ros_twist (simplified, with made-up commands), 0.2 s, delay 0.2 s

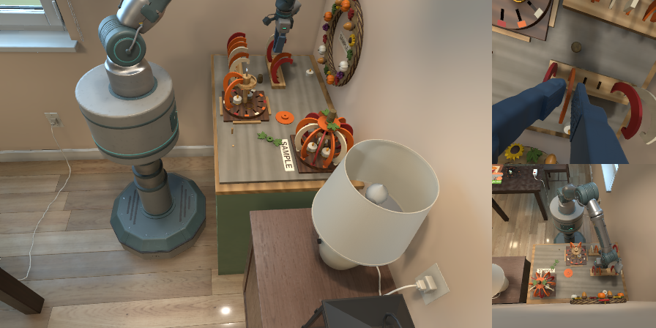R 605 265 1001, -4 0 -100, -1 100 0, 13. Base. Camera 321 -988 1755, 10 63 -77, 99 -8 6

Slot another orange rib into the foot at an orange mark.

twist: {linear: {x: 0.002, y: -0.002, z: -0.072}, angular: {x: 0.00, y: 0.00, z: 0.00}}
gripper: {position: 0.013}
cmd_vel: {linear: {x: 0.000, y: 0.000}, angular: {z: 0.00}}
